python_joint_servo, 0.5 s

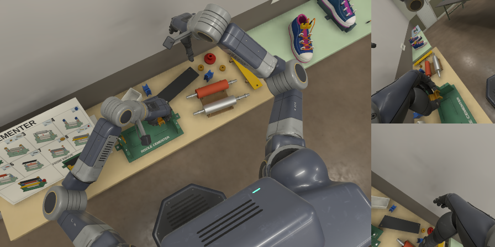R joints 38 82 -53 90 54 -97 36, 574 -206 1197, 0 0 -100, 100 0 0, 96, tips 15 -12 123, 21 106 124, 4 106 125, -13 107 122, -28 104 102. L joints 20 60 -68 90 75 -77 -28, 438 -47 1024, 0 0 -100, -5 100 0, 17, tips 15 -29 124, 22 -61 126, 4 -62 125, -13 -59 122, -27 -58 109. Torso joints 661. Base. Camera 140 46 1908, 26 -18 -95, -49 -87 2
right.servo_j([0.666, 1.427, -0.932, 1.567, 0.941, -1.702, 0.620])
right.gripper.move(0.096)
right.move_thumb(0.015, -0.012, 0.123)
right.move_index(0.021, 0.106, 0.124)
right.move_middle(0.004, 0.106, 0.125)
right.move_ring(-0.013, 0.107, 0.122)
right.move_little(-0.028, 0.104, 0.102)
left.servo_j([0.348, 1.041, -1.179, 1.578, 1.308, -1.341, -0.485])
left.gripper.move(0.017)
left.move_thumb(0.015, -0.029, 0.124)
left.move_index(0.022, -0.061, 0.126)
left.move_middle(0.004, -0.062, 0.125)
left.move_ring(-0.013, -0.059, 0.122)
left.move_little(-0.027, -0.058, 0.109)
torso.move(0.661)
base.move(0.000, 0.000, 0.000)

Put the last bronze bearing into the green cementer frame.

right.servo_j([0.665, 1.430, -0.930, 1.568, 0.942, -1.704, 0.622])
left.servo_j([0.118, 1.134, -1.132, 1.287, 1.359, -1.269, -0.579])
left.gripper.move(0.002)
left.move_thumb(0.016, -0.046, 0.120)
left.move_index(0.021, -0.050, 0.122)
left.move_middle(0.004, -0.060, 0.124)
left.move_ring(-0.013, -0.057, 0.121)
torso.move(0.660)
